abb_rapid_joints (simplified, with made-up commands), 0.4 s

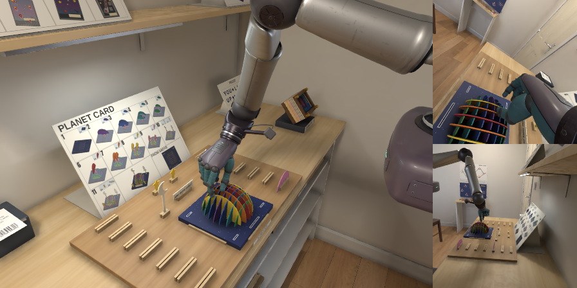R joints -18 74 -34 91 -85 -72 29, 516 82 122, -1 11 -99, 15 98 11, 15, tips 15 26 124, 15 67 125, 6 43 70, -9 41 62, -22 40 56. Torso joints 887. Base. Camera 151 656 632, 48 -74 -48, -84 -55 1
MoveAbsJ [-18.2,74.2,-33.6,90.5,-84.8,-72.1,29.0], v10, fine, tool0;
g_MoveTo 14.6;
Set_thumb [15.2,25.6,123.9];
Set_index [15.1,67.1,125.3];
Set_middle [6.5,43.3,70.2];
Set_ring [-9.5,40.6,61.8];
Set_little [-21.7,39.6,56.3];
Set_torso [886.8];
Set_base [0.0,0.0,0.0];

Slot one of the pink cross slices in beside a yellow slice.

MoveAbsJ [-16.6,66.1,-37.2,102.2,-80.6,-71.7,30.7], v150, fine, tool0;
g_MoveTo 11.4;
Set_thumb [15.2,28.4,124.4];
Set_index [15.4,65.3,125.8];
Set_middle [6.5,43.2,73.9];
Set_ring [-9.5,40.1,65.1];
Set_little [-21.7,39.8,58.6];
Set_torso [885.5];
Set_base [0.0,-0.1,0.0];
